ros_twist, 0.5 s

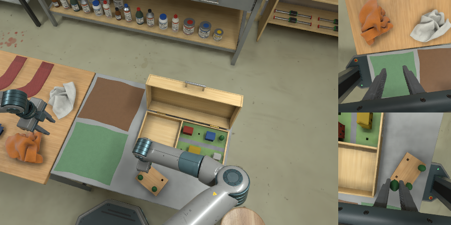R 471 -192 134, 0 0 -100, -100 0 0, 25. L 494 276 255, 0 0 -100, 100 1 0, 49. Base. Camera 268 -339 1265, 39 10 -92, 25 -97 0

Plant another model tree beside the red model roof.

right_twist: {linear: {x: 0.145, y: -0.130, z: 0.011}, angular: {x: 0.00, y: 0.00, z: 0.00}}
right_gripper: {position: 0.021}
left_twist: {linear: {x: 0.000, y: -0.001, z: 0.000}, angular: {x: 0.00, y: 0.00, z: 0.00}}
left_gripper: {position: 0.049}
cmd_vel: {linear: {x: 0.000, y: 0.000}, angular: {z: 0.000}}
